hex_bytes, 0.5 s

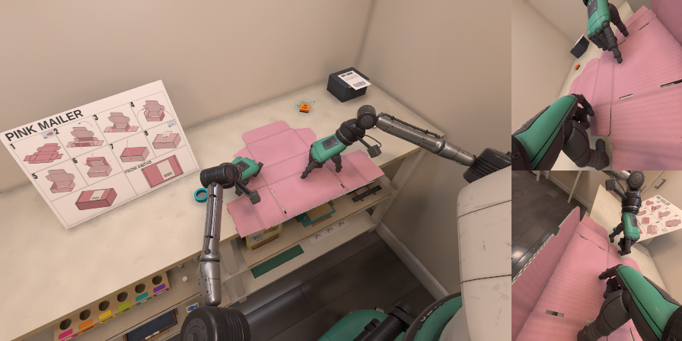R 176 665 525, 0 100 1, -98 0 -19, 71, tips 15 -12 122, 15 105 124, 6 44 75, -10 40 66, -21 39 60. L -53 676 500, -5 98 19, -60 12 -79, 29, tips 16 -16 107, 16 -77 107, 6 -44 74, -10 -40 66, -21 -39 60. Base. Camera 678, -4 77 63, 100 5 0

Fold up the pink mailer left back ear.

80080080080080080069180080080080080080080080080080080080080080080082F7BD827800800800B16800800800800800800800800800800800800800800800800800800
